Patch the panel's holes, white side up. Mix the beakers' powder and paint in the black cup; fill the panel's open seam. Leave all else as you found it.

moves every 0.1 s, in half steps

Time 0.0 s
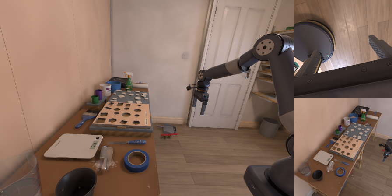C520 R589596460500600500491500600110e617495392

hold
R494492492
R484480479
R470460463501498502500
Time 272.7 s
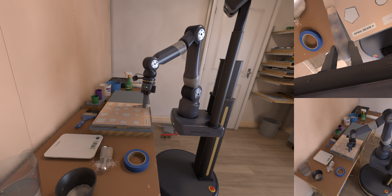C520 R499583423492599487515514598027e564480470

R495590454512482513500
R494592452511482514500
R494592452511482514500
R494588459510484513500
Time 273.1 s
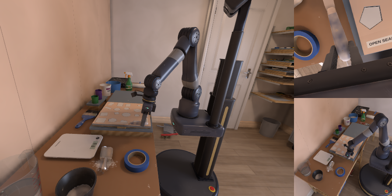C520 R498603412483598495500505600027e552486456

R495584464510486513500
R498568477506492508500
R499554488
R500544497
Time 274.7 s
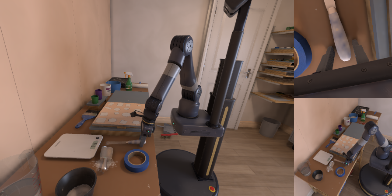C520 R497626406478598498493500600041e542497440

R500496503
R500482503
R501464502500500500518
R506442501
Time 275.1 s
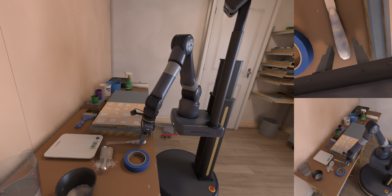C520 R497622406478598499493500600047e543495442

R513424500
R527420502
R540428503
R537446502
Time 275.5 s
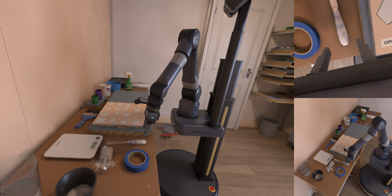C520 R502606406478598498493500600060e554487451

R525462504
R512482503
R504494502
hold
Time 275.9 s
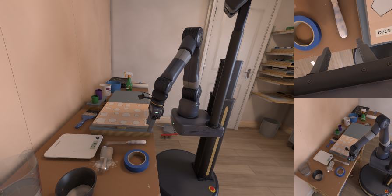C520 R506601406478598499493500600060e558484454

hold
hold
hold
hold
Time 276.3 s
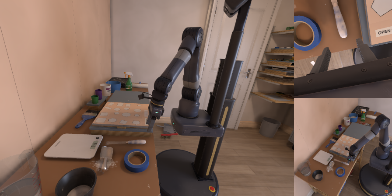C520 R506601406478598499493500600060e558484454

hold
hold
hold
hold
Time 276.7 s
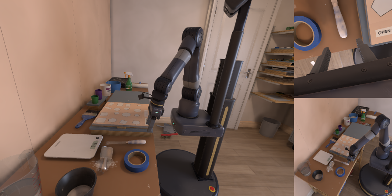C520 R506601406478598499493500600060e558484454

hold
hold
hold
hold
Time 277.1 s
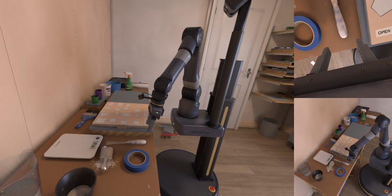C520 R506601406478598499493500600060e558484454

done
